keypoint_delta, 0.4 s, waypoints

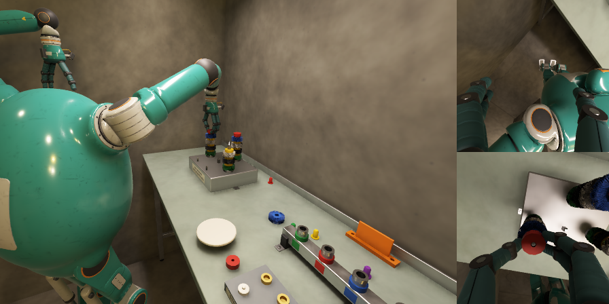R -83 273 1131, 0 100 1, 67 1 -74, 27, tips 0 -23 145, 12 22 146, -12 21 146. L -674 63 927, 0 100 0, 94 0 -35, 126, tips 0 75 145, 12 -74 147, -12 -74 147. Base. Camera 489, 1 33 94, 100 -3 0

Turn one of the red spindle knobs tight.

R500500501524500497478500504t500520492i500484495m500486495 L500499500501501500501501500 B500500500
